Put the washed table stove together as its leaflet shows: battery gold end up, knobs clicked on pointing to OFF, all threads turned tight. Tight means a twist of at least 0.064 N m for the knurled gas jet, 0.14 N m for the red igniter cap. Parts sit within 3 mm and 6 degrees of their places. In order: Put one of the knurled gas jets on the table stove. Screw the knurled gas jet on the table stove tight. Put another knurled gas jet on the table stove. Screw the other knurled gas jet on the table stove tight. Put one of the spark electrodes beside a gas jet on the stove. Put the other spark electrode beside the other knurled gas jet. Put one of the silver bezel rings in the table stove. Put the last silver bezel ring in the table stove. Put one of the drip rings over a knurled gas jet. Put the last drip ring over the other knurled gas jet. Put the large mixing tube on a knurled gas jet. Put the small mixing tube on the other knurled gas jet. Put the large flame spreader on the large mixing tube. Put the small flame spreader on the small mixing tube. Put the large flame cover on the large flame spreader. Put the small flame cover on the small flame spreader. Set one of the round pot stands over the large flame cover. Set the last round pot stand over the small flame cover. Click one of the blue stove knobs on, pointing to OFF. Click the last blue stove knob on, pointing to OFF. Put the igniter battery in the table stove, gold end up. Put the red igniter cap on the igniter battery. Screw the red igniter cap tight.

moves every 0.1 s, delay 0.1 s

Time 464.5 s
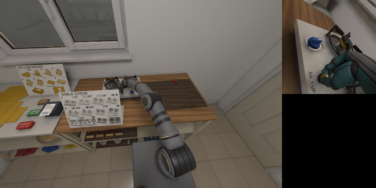C549 R455665406500600498429502571006t512529604i520545606m505549605e517596327 E494549

Rt501511497
hold
hold
Rt500505498i500498499m500497499
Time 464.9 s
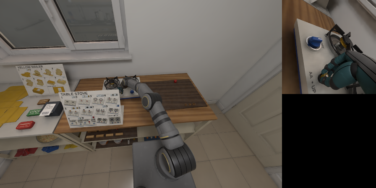C549 R455665406500600498429502571006t513529604i520546606m505549605e517596327 E494549

Rt499500500i500499500m500499500
Rt500499500i500501500m500501500
Rt500498500i500502500m500502500
Rt500498500i500503500m500502500
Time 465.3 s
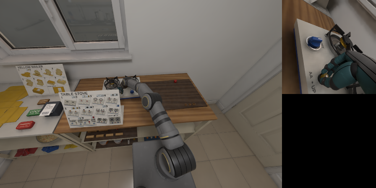C549 R455665406500600498429502571009t512527605i520546606m505550605e517596327 E494549

Rt500497500i500503500m500503500
Rt500494500i499510500m500507500
Rt500496500m500505500
Ri500507500
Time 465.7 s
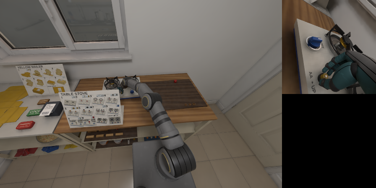C549 R455665406500600498429502571019t512523605i520553606m505555605e517596327 E494549

hold
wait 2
R501497500
R501491500
R501487500
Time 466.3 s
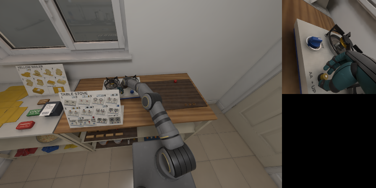C549 R455665406500600498429502571023t512522605i520557606m505557605e517596327 E494549

R501485499
R501489499
hold
hold
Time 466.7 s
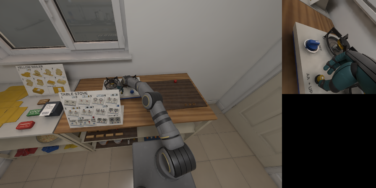C549 R455661406500600498429502571023t512522605i520557606m505557605e517594327 E494549

hold
R500499500
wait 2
Rt501499500i500501500
Rt500492501i499509501m499493495
Rt500481501i497521501m499484481
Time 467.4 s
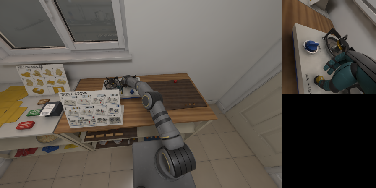C549 R455660406500600498429502571024t513521605i520558606m505557605e517594327 E494549

Rt500473499i496526499m500482468
Rt501475498i496523497m500489467
Ri495513497m501495476
Rt500492498m501499489
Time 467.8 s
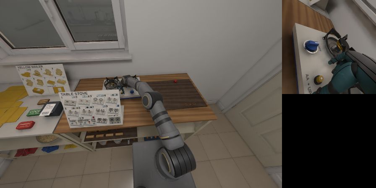C549 R455660406500600498429502571056t513494604i516586605m505538571e517594327 E494549

Rm500499495
hold
R501493500t500509501i500495501
R501481500t500515501i500489501
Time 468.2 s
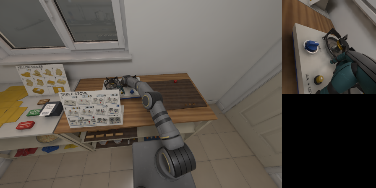C549 R455660406500600498429502571061t513490603i513589604m505537563e517594327 E494549

R508468503500502500500t500516501i500489501
R520460507501506500500t500513500i500488500
R536465514502511500500t500506500i500489500
R551478520502515500500t500505500i500494500
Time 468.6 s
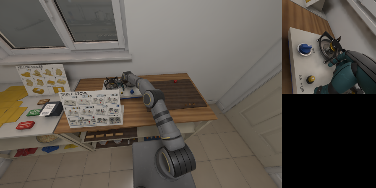C549 R457652407500600498431501572038t513506604i513576605m505537563e519589326 E494549

R562491525502518501500t500502500i500499500
R567497527502520501500t500506500i500497500m500500499
R568499527503520501500t500501500i500497500
R568499526503520500500t500502500i500496500
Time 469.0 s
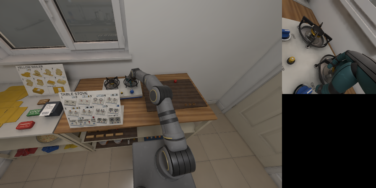C549 R478646416499600501449498586029t513512604i513569605m505537563e526582325 E494549

R567499526503520500500t500499500i500499500
R567500526502520501500
R566500526502520501500
R564500526503519501500
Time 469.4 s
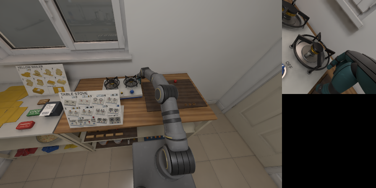C549 R501646425498600504470495595028t513511604i513567605m505537562e532580325 E494549

R555499522503517500500
R542499517502513500500
R526500510501508500500
hold
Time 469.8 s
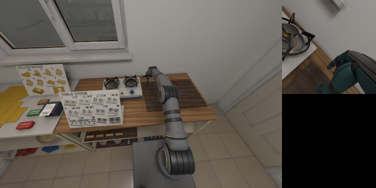C549 R518646432499600507488493599028t513511604i513567605m505537562e536583327 E494549

hold
hold
hold
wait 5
B501497500
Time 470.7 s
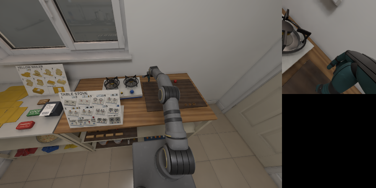C549 R520647433499600507490493599028t513511604i513567605m505537562e536584328 E494549

B502490500
R501500500 B505480500
B508469499
B511458499
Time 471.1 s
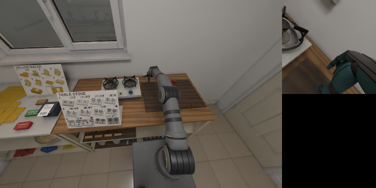C549 R521646433499600507490492599028t513511604i513567605m505537562e537584328 E494549

B513449499
B514441499
B516436499
B517431499
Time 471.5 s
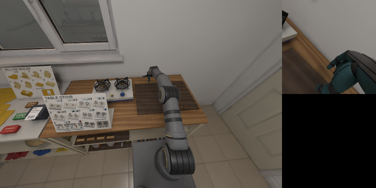C549 R521647433499600507490493599028t513511604i513567605m505537562e534584327 E494549

B518429499
B518429499
B517431499
B516434499
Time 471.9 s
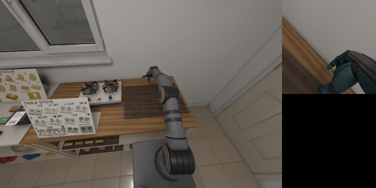C549 R520647433499600507490493599028t513511604i513567605m505537562e536584328 E494549

B515439499
B514446499
B511455499
B509465500
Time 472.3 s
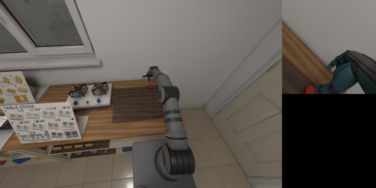C549 R520647433499600507490493599028t513511604i513567605m505537562e536584327 E494549

B506476500
B503487500
hold
hold
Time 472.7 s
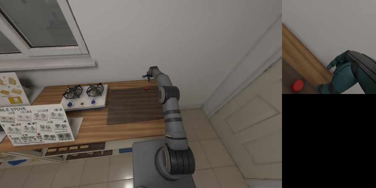C549 R520647433499600507490493599028t513511604i513567605m505537562e535584327 E494549

hold
hold
R501501500
R499508500
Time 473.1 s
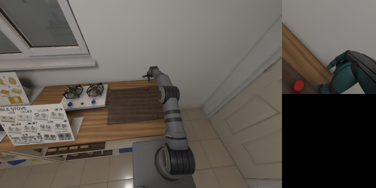C549 R520647433499600507490493599028t513511604i513567605m505537562e536584328 E494549

R498518500
R496533500
R494545500
R494553500
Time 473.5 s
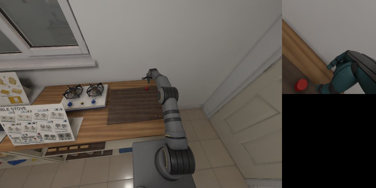C549 R520652433499600507490493599028t513511604i513567605m505537562e536587329 E494549

R496554501
R499546501
R499537500
R500525499
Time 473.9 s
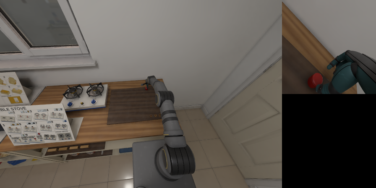C549 R518669433499600507490493599028t513511604i513567605m505537562e534597331 E494549

R500517499
hold
hold
R500500500
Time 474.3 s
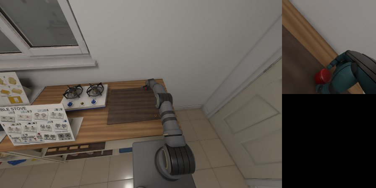C549 R518677433499600507490493599028t513511604i513567605m505537562e534602332 E494549

hold
hold
R501500500t500505500i500495500
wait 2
Rt500504500i500495500
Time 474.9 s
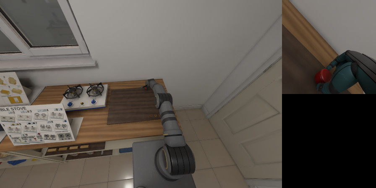C549 R518677433499600507490493599023t513515604i513563605m505537562e534602332 E494549

Rt500504500
Rt500504500i500495500
Rt500504500i500495500
Rt500504500
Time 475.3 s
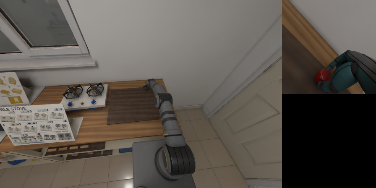C549 R518677433499600507490493599017t513518605i513559605m505537562e534602332 E494549

Rt500503499i500497499
Rt500507498i500493498m500500498
Rt501510497i501490497m501500497
hold
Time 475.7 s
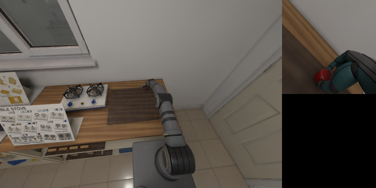C549 R518677433499600507490493599016t513519604i513558605m505537562e534602332 E494549

Rt500511498i501490498m500500497
hold
Rm500500497
Rt501510498
hold
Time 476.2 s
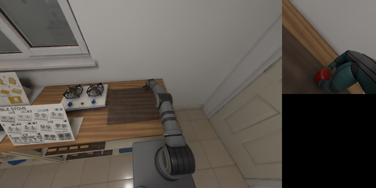C549 R518677433499600507490493599014t513521604i513558605m505537557e534602332 E494549

Ri502489497m500500498
hold
hold
R500488500m500501498
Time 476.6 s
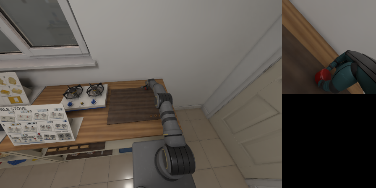C549 R518677433499600507490493599015t513520604i513558605m505537555e534602332 E494549

R500474500
R500454500
R500441499
R496434497
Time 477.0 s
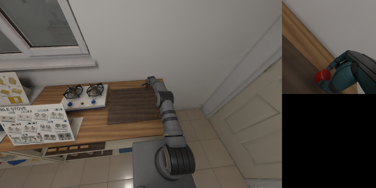C549 R518670433499600508490492599015t513520604i513557605m505538553e534597331 E494549

R490434494500499500500
R478446488500493500500
R467461482500486500500
R455479476499480500500
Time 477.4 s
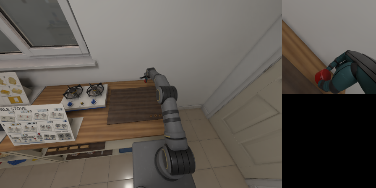C549 R513647431499600508486492599015t513520604i513557605m505538553e534584327 E494549

R446491472499477500500
R440497469499476500500
R439500468500476500500
R439499468500477500500
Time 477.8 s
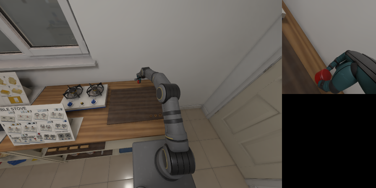C549 R495644421497600507461493592015t513520604i513557605m505538553e533577324 E494549

R439500468500477501500
R439499468499476501500
R439499468499476501500
R439500468500476500500
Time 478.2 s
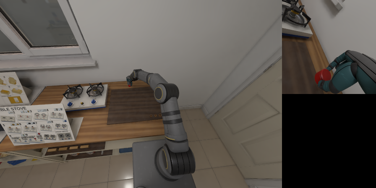C549 R474644410495600506438492578015t513520604i513557605m505538553e531576323 E494549

R439500468500477500500
R439500468500477500500
R439500468499477501500
R441499469500477501500
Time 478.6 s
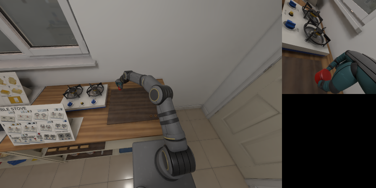C549 R456644401495600505421493561015t513520604i513557605m505538553e525579324 E494549

R446499471500479501500
R457499477500483500500
R470500484500488500500
R484500492
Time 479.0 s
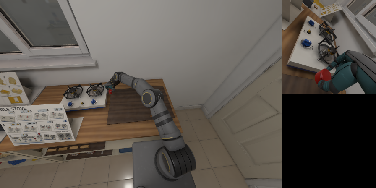C549 R435644390493600503408493537015t513520604i513557605m505538553e517586324 E494549

R494499496500497501500
hold
hold
hold
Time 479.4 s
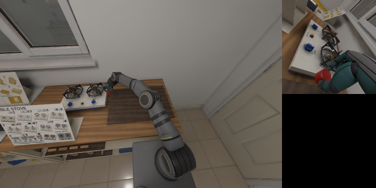C549 R432644388493600502406492533015t513520604i513557605m505538553e514589324 E494549

hold
hold
R502499501
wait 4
B500507500
B500519500
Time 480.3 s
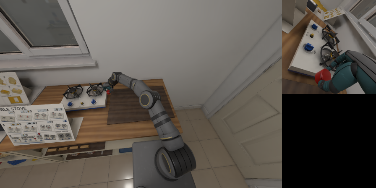C549 R432644389493600502406492533015t513520604i513557605m505538553e514589324 E494549

B500534500
B499547501
B499557501
B499564501
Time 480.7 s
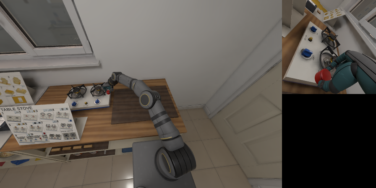C549 R432644389492600502406492533015t513520604i513557605m505538553e513589324 E494549

B499567501
B499568501
B499564501
B499557500
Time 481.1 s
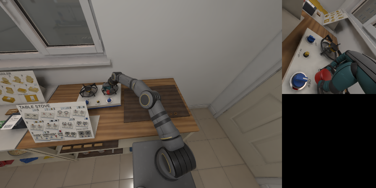C549 R432644389493600502406492533015t513520604i513557605m505538553e514589324 E494549

B500546500
B500533500
B500519501
hold
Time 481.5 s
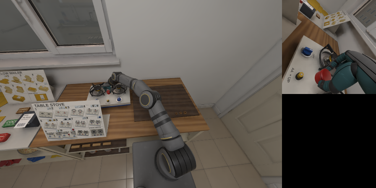C549 R433644389493600502406493534015t513520604i513557605m505538553e515589324 E494549

hold
hold
hold
hold
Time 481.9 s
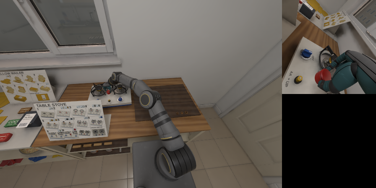C549 R433644389493600502406492534015t513520604i513557605m505538553e514589324 E494549

hold
hold
R499507495
R497515490
R495525486
